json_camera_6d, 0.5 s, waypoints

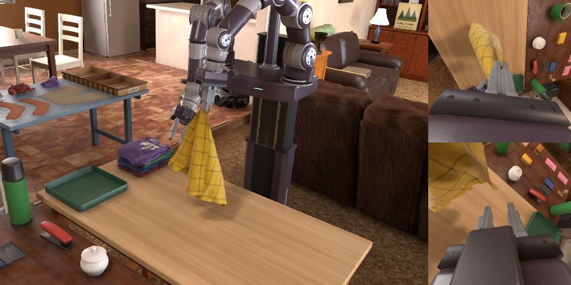R -140 -14 1524, -29 88 -38, -87 -41 -28, 31. L -25 -118 1352, -18 94 28, -81 2 -58, 2. Base. Camera 1711, 5 -91 -40
{"right": {"position": [-0.140, -0.014, 1.524], "rotation": [0.401, -0.247, -0.882, -0.868, -0.412, -0.279], "gripper": 0.031}, "left": {"position": [-0.025, -0.118, 1.352], "rotation": [0.557, 0.335, -0.760, -0.811, 0.023, -0.585], "gripper": 0.002}, "base": [0.000, 0.000, 0.000]}

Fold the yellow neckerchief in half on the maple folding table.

{"right": {"position": [-0.123, 0.012, 1.552], "rotation": [0.300, -0.455, -0.839, -0.905, -0.413, -0.100], "gripper": 0.042}, "left": {"position": [-0.036, -0.123, 1.357], "rotation": [0.444, 0.342, -0.829, -0.880, -0.011, -0.475], "gripper": 0.000}, "base": [0.000, 0.000, 0.000]}
